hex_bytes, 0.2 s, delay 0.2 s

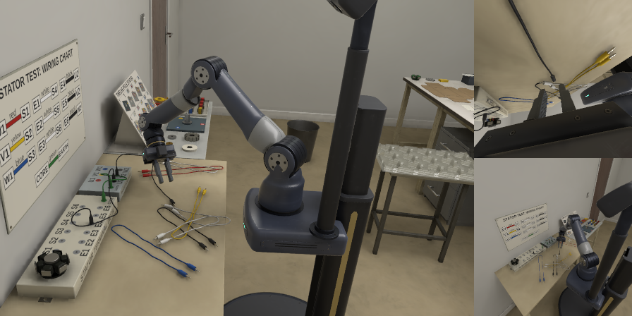R -202 727 1353, 35 71 -61, 86 2 51, 26. Base. Camera 794, 3 42 91, 100 -7 0

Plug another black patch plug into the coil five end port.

80C80780E7F77F9802C38800800800
